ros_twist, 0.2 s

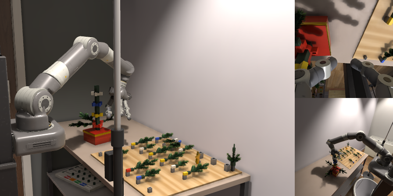R 542 328 931, -39 -17 -91, 22 -97 9, 26, tips 0 -26 176, 30 119 162, 0 24 178, -30 124 157. Base. Camera -204 -1408 1436, 48 85 -21, 87 -49 1

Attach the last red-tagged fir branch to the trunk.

twist: {linear: {x: -0.043, y: -0.227, z: -0.031}, angular: {x: -0.04, y: 0.10, z: -0.13}}
gripper: {position: 0.027}
thumb: {thumb_x: 0.000, thumb_y: 0.000, thumb_z: 0.000}
index: {index_x: 0.000, index_y: 0.017, index_z: -0.010}
middle: {middle_x: 0.000, middle_y: 0.000, middle_z: 0.000}
ring: {ring_x: 0.000, ring_y: 0.000, ring_z: 0.000}
cmd_vel: {linear: {x: 0.000, y: 0.000}, angular: {z: 0.00}}
